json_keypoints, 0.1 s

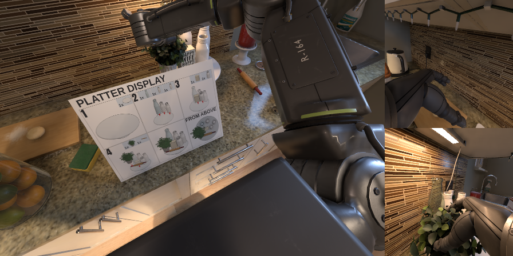R 707 -195 254, 66 3 -75, 31 -93 22, 64, tips 12 1 105, 20 78 105, 5 76 105, -8 34 55, -18 33 50. L 601 296 317, 66 -41 -62, -54 -84 -2, 76, tips 12 5 105, 20 -83 106, 5 -84 105, -9 -34 55, -18 -33 49. Base. Head -27 55. Camera 117 -31 530, 50 -26 -82, -45 -89 0
{"right": {"points": [628.2, -199.4, 344.6, 694.0, -156.5, 244.7, 719.7, -234.0, 263.4], "thumb": [12.3, 1.0, 104.9], "index": [19.8, 78.1, 105.4], "middle": [5.3, 76.4, 104.9], "ring": [-8.4, 33.9, 55.1], "little": [-18.1, 33.0, 49.9]}, "left": {"points": [520.8, 345.1, 392.0, 574.5, 255.3, 316.0, 626.6, 335.9, 318.3], "thumb": [12.4, 5.1, 104.7], "index": [19.6, -83.2, 105.6], "middle": [5.3, -83.9, 105.4], "ring": [-8.6, -34.3, 54.9], "little": [-18.2, -33.1, 49.5]}, "base": [0.0, 0.0, 0.000], "head": [-0.471, 0.967]}

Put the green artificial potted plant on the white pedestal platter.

{"right": {"points": [628.9, -199.6, 344.2, 698.4, -168.1, 247.0, 716.5, -222.6, 260.1], "thumb": [13.8, 22.6, 103.9], "index": [19.2, 68.2, 106.4], "middle": [5.3, 67.1, 104.4], "ring": [-8.4, 33.9, 53.1], "little": [-17.9, 33.1, 49.2]}, "left": {"points": [521.5, 344.8, 391.8, 575.0, 255.2, 315.7, 627.1, 335.7, 317.9], "middle": [5.3, -84.1, 105.4], "little": [-17.9, -33.1, 49.3]}}
